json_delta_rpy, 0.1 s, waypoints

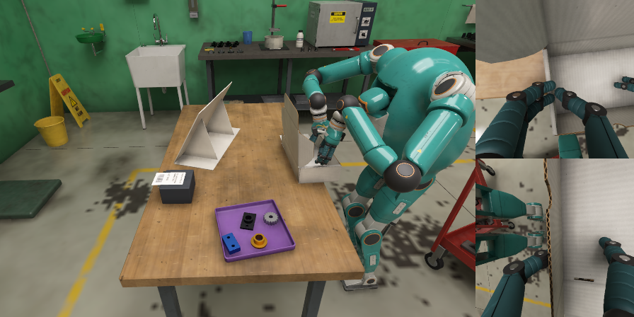R 294 -36 832, -23 20 -95, 97 6 -22, 67, tips 0 -3 141, 12 76 146, -12 88 139. L 377 150 903, 26 -3 -97, -11 -99 0, 0, tips 0 9 146, 12 -7 147, -12 -7 147. Base. Camera 711 1049 1495, -1 -84 -54, -100 2 -2

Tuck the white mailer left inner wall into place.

{"right": {"position": {"x": -2.6, "y": -5.0, "z": -9.9}, "rotation": {"roll": -1.0, "pitch": 4.1, "yaw": -1.1}, "grip": 0.42, "thumb": {"thumb_x": 0.0, "thumb_y": 1.5, "thumb_z": -0.8}, "index": {"index_x": 0.0, "index_y": -0.5, "index_z": 0.8}, "middle": {"middle_x": 0.0, "middle_y": -13.4, "middle_z": 6.7}}, "left": {"position": {"x": 1.9, "y": 0.0, "z": -9.8}, "rotation": {"roll": 0.0, "pitch": 0.1, "yaw": 0.0}, "thumb": {"thumb_x": 0.0, "thumb_y": -15.2, "thumb_z": -7.6}, "index": {"index_x": 0.0, "index_y": 13.1, "index_z": -6.1}, "middle": {"middle_x": 0.0, "middle_y": 13.2, "middle_z": -5.7}}, "base": {"forward": -0.3, "left": 0.1, "turn_left": 0.0}}
